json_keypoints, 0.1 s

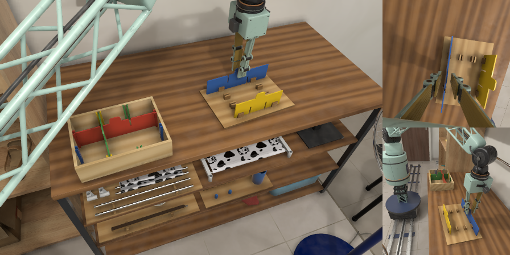R 641 -827 94, 0 0 -100, -100 -8 0, 32. Camera -143 -349 784, 61 -23 -76, -33 -94 2
{"arm": {"points": [641.6, -826.7, 214.3, 667.3, -824.5, 94.2, 615.5, -828.7, 94.3]}}

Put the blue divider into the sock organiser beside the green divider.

{"arm": {"points": [641.2, -825.9, 214.3, 651.5, -826.0, 94.4, 631.5, -827.6, 94.3]}}
